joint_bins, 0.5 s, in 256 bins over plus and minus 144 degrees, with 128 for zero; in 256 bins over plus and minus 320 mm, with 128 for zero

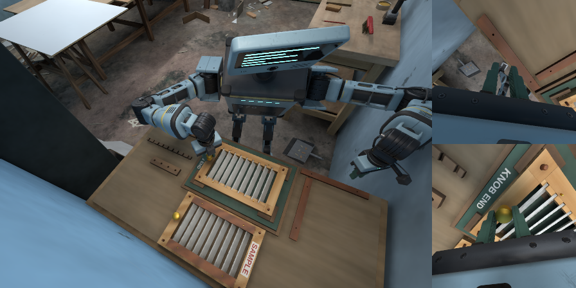R joints 127 47 -78 120 -79 102 -142, 431 -194 953, 0 0 -100, -60 80 0, 29. L joints 151 70 -103 110 -76 100 61, 453 379 980, 0 0 -100, 35 -94 0, 20. Torso joints 331. Base. Camera 832 -50 1675, -54 -14 -83, -17 98 -6

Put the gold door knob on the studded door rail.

128 128 128 128 128 128 128 0 128 128 128 128 128 128 128 46 128 128 128 128
